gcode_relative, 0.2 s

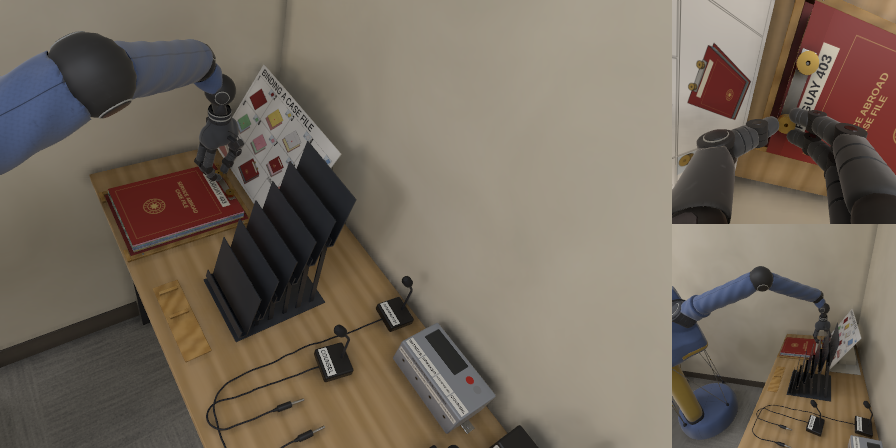R 778 -785 60, -1 1 -100, -72 69 1, 11, tips 0 -18 175, 15 16 177, -15 15 177. Base. Camera -248 -946 1014, 67 -13 -73, -1 -98 18

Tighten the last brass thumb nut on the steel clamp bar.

G91 G1 X-0.3 Y0.0 Z0.3 A-0.2 B0.1 C-23.3 S0.0
